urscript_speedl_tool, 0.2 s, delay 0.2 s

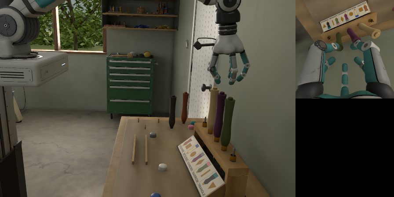R 281 165 873, 14 99 8, 92 -16 36, 58, tips 0 -37 147, 35 -11 147, 21 30 147, -21 30 147, -35 -11 146. Base. Camera 1418, 1 27 96, 100 -3 0

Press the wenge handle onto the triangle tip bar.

speedl(in_tool([0.237, 0.031, 0.010, 0.11, -0.03, -0.08]), a=5)
rq_move(162)
set_thumb([0.000, 0.000, 0.000])
set_index([0.000, 0.000, 0.000])
set_middle([0.000, 0.000, 0.000])
set_ring([0.000, 0.000, 0.000])
set_little([0.000, 0.000, 0.000])
set_base([0.000, 0.000, 0.00])
